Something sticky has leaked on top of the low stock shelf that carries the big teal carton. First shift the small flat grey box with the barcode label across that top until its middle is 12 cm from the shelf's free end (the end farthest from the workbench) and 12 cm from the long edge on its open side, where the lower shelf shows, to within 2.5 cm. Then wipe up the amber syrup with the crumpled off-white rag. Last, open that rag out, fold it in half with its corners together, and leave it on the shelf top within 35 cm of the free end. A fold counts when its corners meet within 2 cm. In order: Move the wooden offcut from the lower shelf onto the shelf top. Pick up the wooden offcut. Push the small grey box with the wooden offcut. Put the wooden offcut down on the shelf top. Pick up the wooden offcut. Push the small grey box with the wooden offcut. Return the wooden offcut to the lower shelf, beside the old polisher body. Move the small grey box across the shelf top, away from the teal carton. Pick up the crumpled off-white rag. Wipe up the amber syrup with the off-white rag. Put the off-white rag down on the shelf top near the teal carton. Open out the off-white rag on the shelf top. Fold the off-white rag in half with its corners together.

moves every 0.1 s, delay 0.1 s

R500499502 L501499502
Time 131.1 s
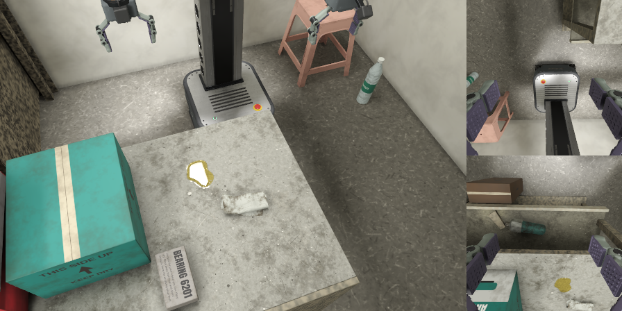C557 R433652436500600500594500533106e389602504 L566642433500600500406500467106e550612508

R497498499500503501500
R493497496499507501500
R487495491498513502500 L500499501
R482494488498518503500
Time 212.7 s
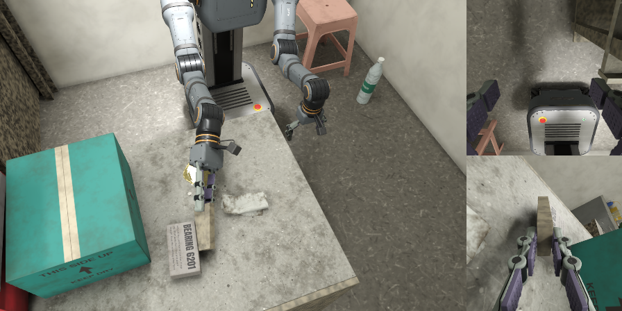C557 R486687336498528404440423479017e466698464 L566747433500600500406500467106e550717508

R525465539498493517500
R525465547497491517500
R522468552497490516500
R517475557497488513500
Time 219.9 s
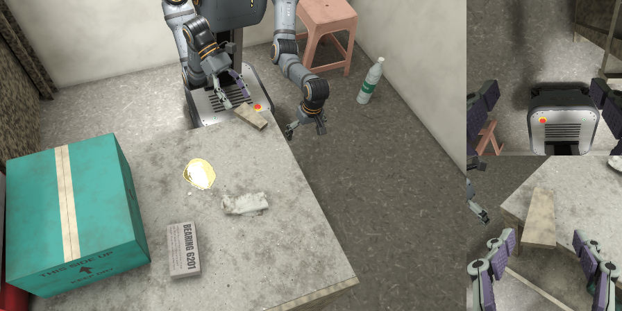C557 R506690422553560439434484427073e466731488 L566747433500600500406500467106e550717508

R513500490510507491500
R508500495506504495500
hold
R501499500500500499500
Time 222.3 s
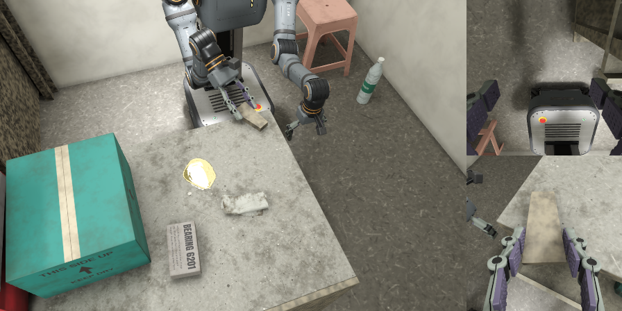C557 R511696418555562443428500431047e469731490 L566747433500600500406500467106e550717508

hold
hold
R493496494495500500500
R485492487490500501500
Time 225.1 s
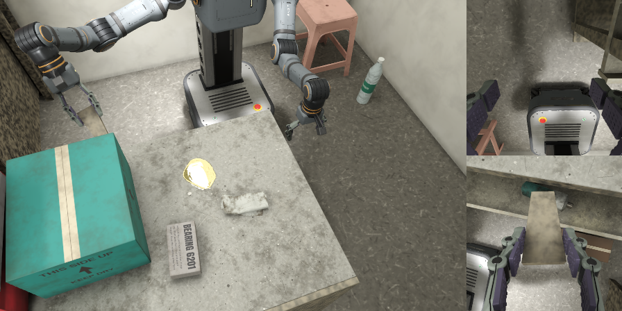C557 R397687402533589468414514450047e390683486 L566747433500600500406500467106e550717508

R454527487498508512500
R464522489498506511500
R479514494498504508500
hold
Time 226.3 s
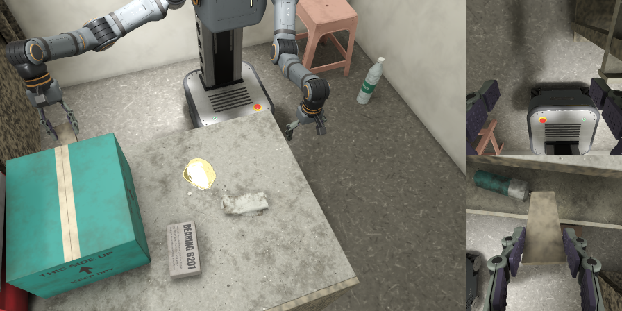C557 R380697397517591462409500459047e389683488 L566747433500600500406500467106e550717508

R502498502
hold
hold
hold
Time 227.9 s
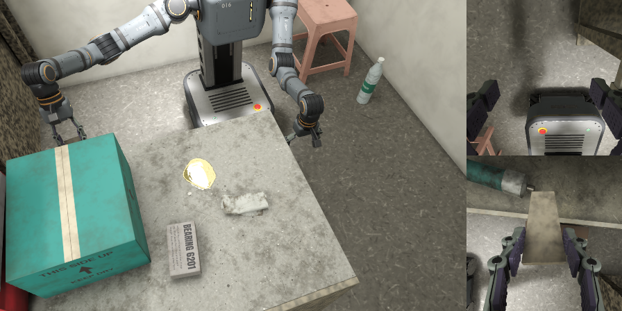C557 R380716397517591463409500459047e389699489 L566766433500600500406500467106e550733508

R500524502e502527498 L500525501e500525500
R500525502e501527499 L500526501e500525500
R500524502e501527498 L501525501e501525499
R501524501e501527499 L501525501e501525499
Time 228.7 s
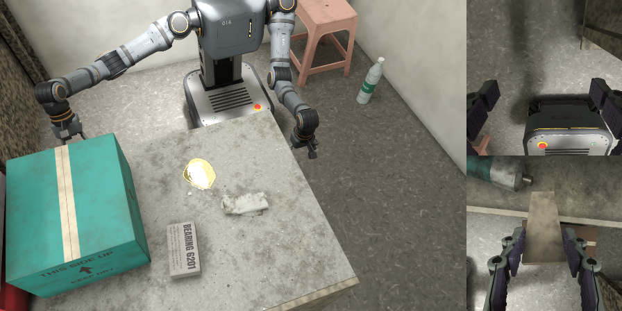C557 R380734397517591463409500459047e389717488 L566784433500600500406500467106e550752508

R501523502e501526499 L500524500e500524499
R501523501e501526498 L500524500e500524499
R501524501e501526499 L500524500e500524499
R500523501e502526498 L500523501e500524499
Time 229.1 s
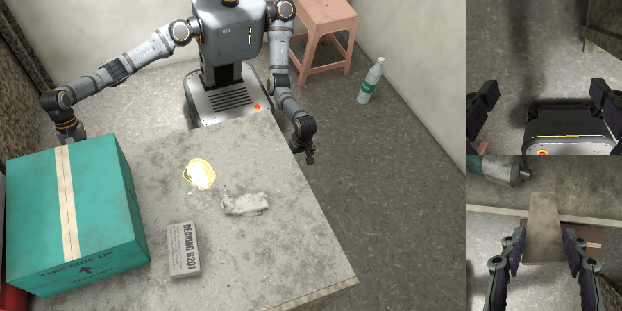C557 R380743397517591463409500459047e389726489 L566793433500600500406500467106e550761508

R500523502e501526499 L500523501e500524499
R500523502e501526499 L500524501e500525500
R501524501e501526499 L501524501e500525499
R501522501e502526498 L501522501e501524499
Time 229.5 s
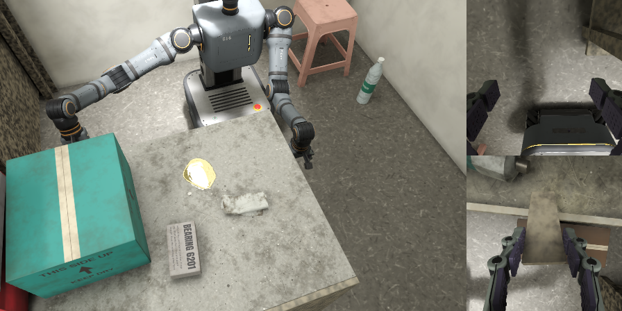C557 R380752397517591463409500459047e389735488 L566802433500600500406500467106e550770508

R501517501e504526495 L501518501e501522498
R501511502e504520495 L500512500e500516498
hold
L500501500
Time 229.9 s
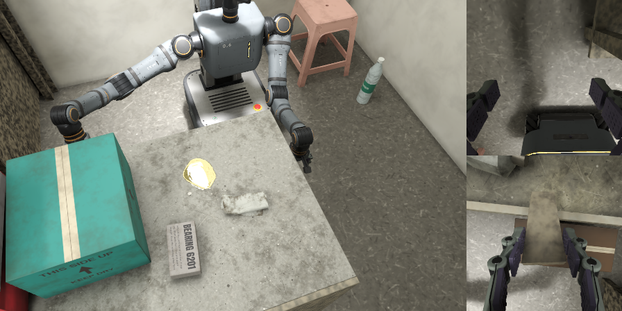C557 R380758397517591463409500459047e389744488 L566808433500600500406500467106e550778508

R500499501
hold
hold
hold
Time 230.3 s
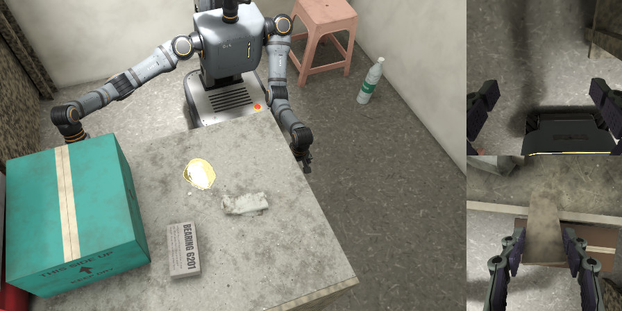C557 R380759397517591463409500459047e390744487 L566808433500600500406500467106e550778508

R501500494496498498500
R501502486492497496500
R502505476487495493500
R502507470484494492500
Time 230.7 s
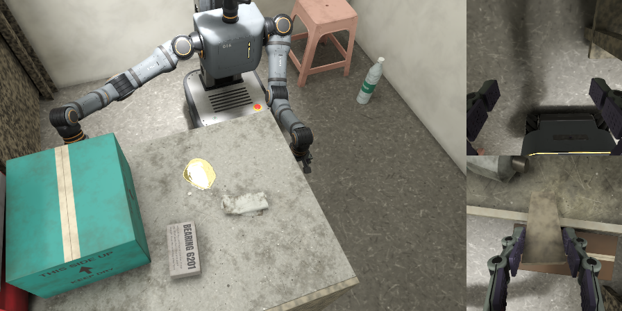C557 R380759394521589458410501457047e390745487 L566808433500600500406500467106e550778508

R502507467482494491500
R502508466481494491500
R502511470483494492500
R502515474485493493500
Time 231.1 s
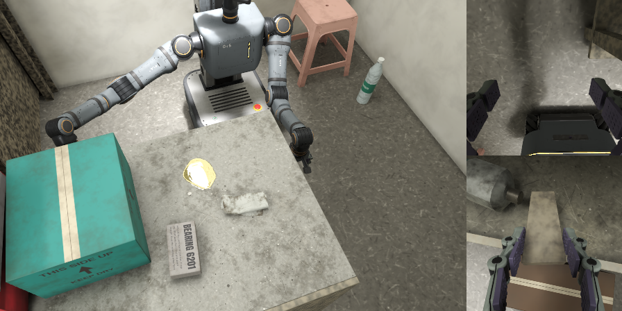C557 R381763382534575444414501449047e392747485 L566808433500600500406500467106e550778508

R502520480488494494500
R502523485491494495500
R502523490494496496500
R502521494496497498500
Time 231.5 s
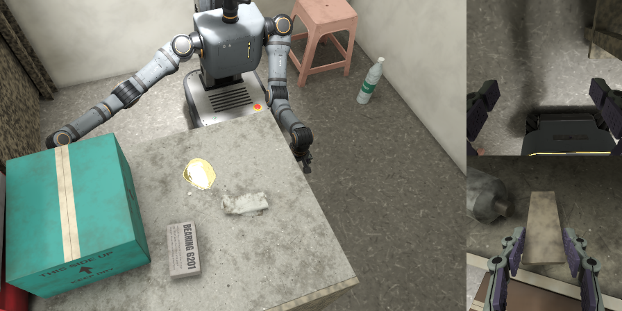C557 R382770375544564437418500442047e396748481 L566808433500600500406500467106e550778508

R501517497
R501513500499499500500
R501509501
R501507502
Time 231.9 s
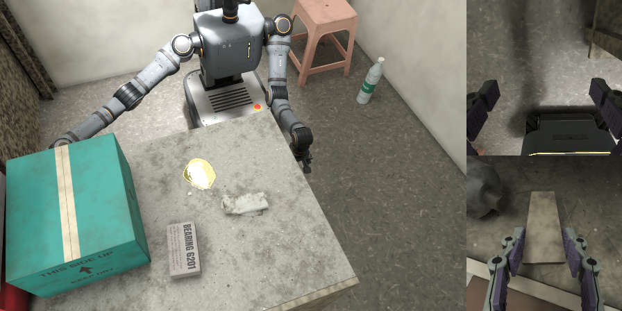C557 R382777373547562437419500441047e399748478 L566808433500600500406500467106e550778508

hold
hold
hold
hold
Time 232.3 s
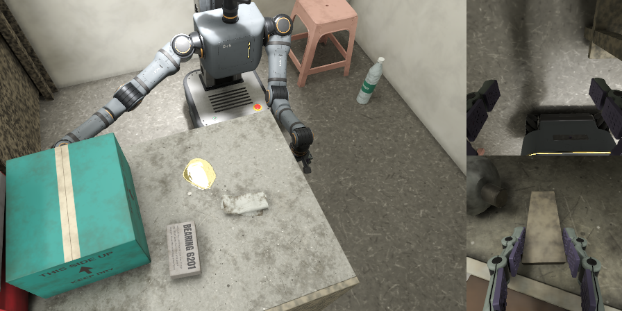C557 R382778374547562437419500441047e399749478 L566808433500600500406500467106e550778508

R500499501500500500519
hold
hold
hold
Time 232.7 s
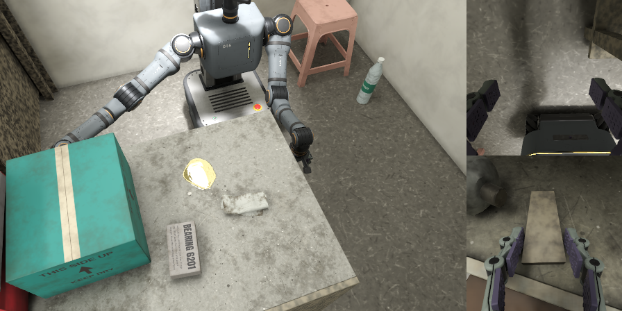C557 R382779373547562437420500441057e399749478 L566809433500600500406500467106e550778508

hold
hold
R501497502
R501491502
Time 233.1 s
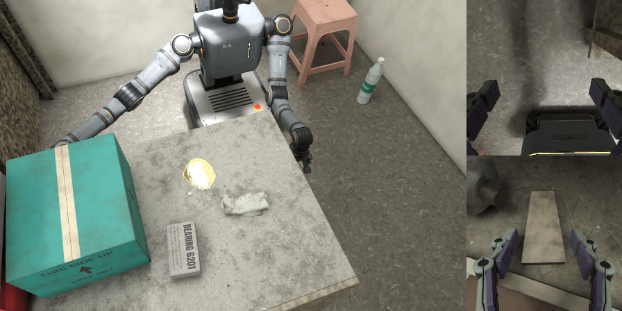C557 R382779373547562437420500441066e399749478 L566809433500600500406500467106e550778508

R500482503
R500471506501502501500
R499465511503504503500
R499466520508507505500
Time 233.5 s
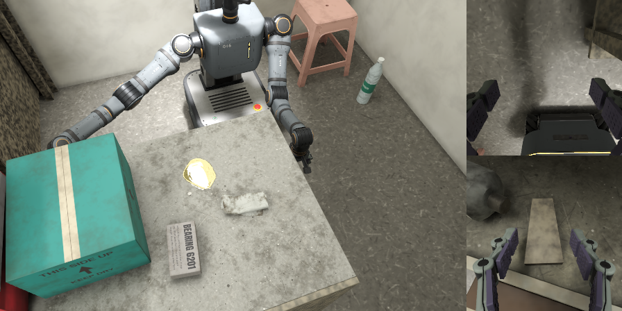C557 R381772374545562436419500442066e398748479 L566809433500600500406500467106e550778508

R498470526512508507504
R499478532516508509500
R499484534518507509508
R499489535519507509500
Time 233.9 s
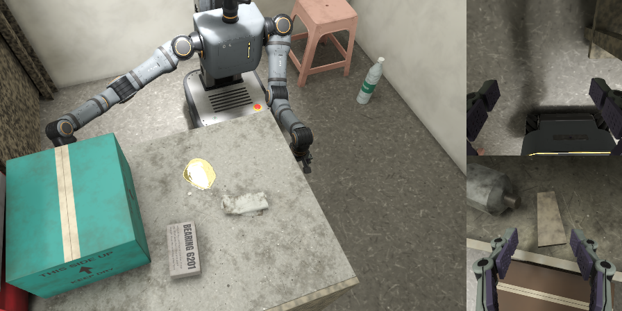C557 R381763383533575443413500450070e391747486 L566809433500600500406500467106e550778508

R498490534518507509500
R498491531516506509500
R499492526514505507500
R500495517509503504500
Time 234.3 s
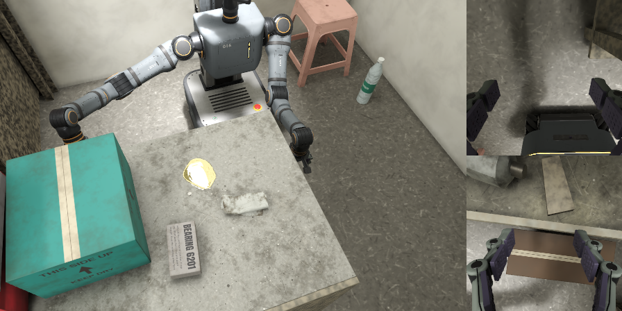C557 R380759394519589458410499457074e389745489 L566809433500600500406500467106e550778508

hold
hold
hold
hold
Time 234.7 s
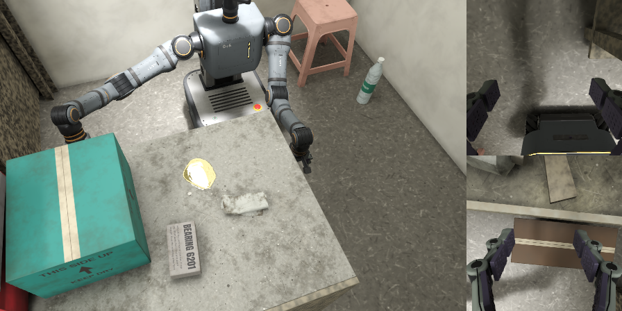C557 R380759397516591463409500459074e389744488 L566809433500600500406500467106e550778508

R500498501
R500496501 L500497501
R500492501e501494499 L500492501e500493500
R501486501e501488499 L500486501e500486500
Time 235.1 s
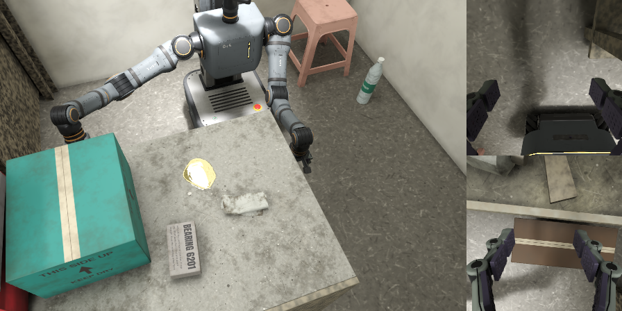C557 R380758397517591463409500459074e390744487 L566808433500600500406500467106e550778508

R500480501e500481500 L500480500e500479500
R500475501e501478498 L500476501e500476499
R500470501e503476496 L500471500e501473498
R501468501e503475495 L500468501e501472498
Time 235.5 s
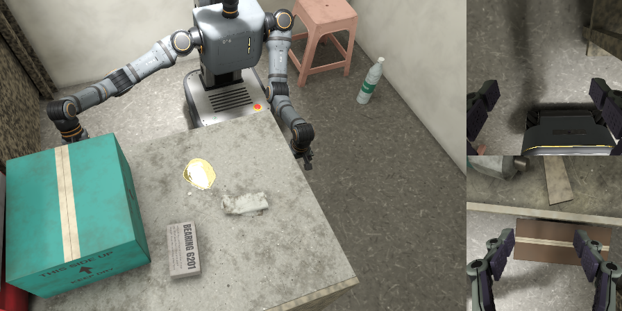C557 R380751397517591463409500459074e390739487 L566801433500600500406500467106e550772508

R501469501e503475496 L500469500e501472498
R501472501e502475498 L500472501e500473499
R500474501e501475499 L500474501e500474500
R500473502e501475499 L501474501e500474500
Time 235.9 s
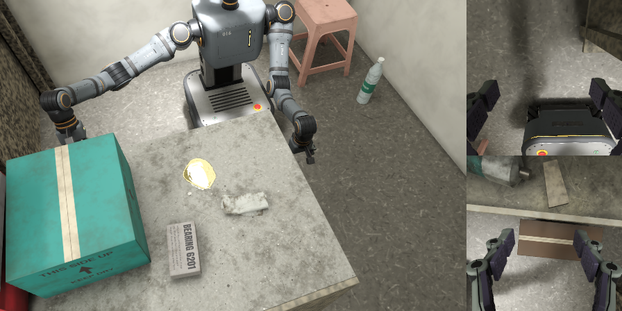C557 R380741397517591463409500459074e390729486 L566790433500600500406500467106e550763507

R500473502e501475499 L501474501e501474499
R501473502e501476499 L501474501e501474499
R501473501e501476498 L500474501e500474499
R501474501e501476499 L500475501e500474500
